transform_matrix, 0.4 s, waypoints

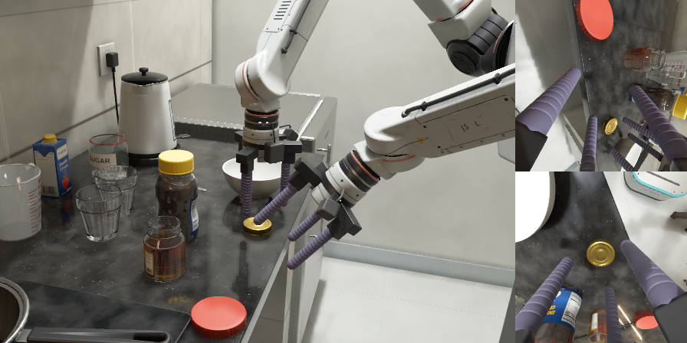R 566 -310 64, 0 0 -100, -90 44 0, 84. L 623 -133 81, 54 -37 -75, 62 -42 66, 87. Camera 1054 499 506, -48 -80 -37, -87 50 4
right matrix: -0.443 -0.897 -0.004 0.566 -0.897 0.443 0.001 -0.310 0.001 0.004 -1.000 0.064; gripper: 0.084
left matrix: 0.563 0.625 0.542 0.623 0.827 -0.423 -0.371 -0.133 -0.003 0.657 -0.754 0.081; gripper: 0.087

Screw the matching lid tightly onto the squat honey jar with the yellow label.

right matrix: -0.446 -0.895 -0.004 0.566 -0.895 0.446 0.001 -0.311 0.001 0.004 -1.000 0.017
left matrix: 0.562 0.625 0.542 0.624 0.827 -0.422 -0.371 -0.133 -0.003 0.657 -0.754 0.081
